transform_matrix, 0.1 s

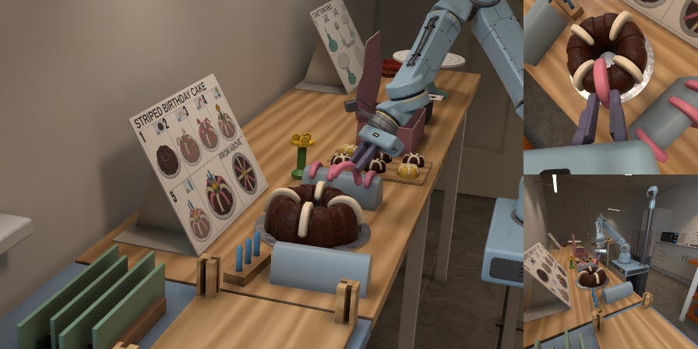R 479 185 134, 44 54 -72, 77 -63 -1, 17. Base. Camera 124 1935 753, 29 -89 -35, -95 -32 4
matrix: 0.457 0.775 0.437 0.479 0.554 -0.632 0.541 0.185 0.695 -0.006 -0.719 0.134; gripper: 0.017
base: 0.000 0.000 0.000

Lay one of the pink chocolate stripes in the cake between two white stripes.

matrix: 0.475 0.747 0.465 0.477 0.534 -0.665 0.522 0.195 0.699 0.001 -0.715 0.132; gripper: 0.014
